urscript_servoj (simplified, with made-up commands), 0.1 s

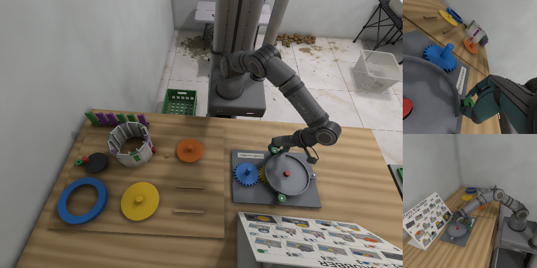R joints -20 42 25 74 -34 101 157, 440 183 895, 1 0 -100, -33 -94 0, 7, tips 10 26 103, 14 54 105, 6 37 53. Torso joints 480. Base. Camera 830 -87 1621, -53 -4 -85, -8 100 0
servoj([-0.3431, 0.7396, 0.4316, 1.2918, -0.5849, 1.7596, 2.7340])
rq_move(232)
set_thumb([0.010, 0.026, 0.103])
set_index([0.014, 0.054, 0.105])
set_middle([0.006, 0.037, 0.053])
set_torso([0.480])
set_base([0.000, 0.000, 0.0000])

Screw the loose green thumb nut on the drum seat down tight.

servoj([-0.3429, 0.7366, 0.4322, 1.2962, -0.5824, 1.7602, 2.7355])
rq_move(255)
set_thumb([0.018, 0.065, 0.078])
set_index([0.023, 0.011, 0.073])
set_base([0.000, 0.000, -0.0001])
